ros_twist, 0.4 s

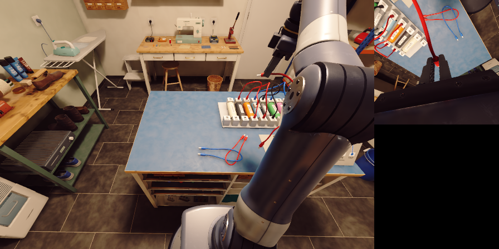R 505 -123 442, 9 13 -99, -90 44 -2, 12. Base. Camera 20 154 692, 68 1 -74, 2 -100 0

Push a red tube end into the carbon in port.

twist: {linear: {x: 0.000, y: 0.000, z: 0.000}, angular: {x: 0.00, y: 0.00, z: 0.00}}
gripper: {position: 0.000}
cmd_vel: {linear: {x: 0.000, y: 0.000}, angular: {z: 0.000}}
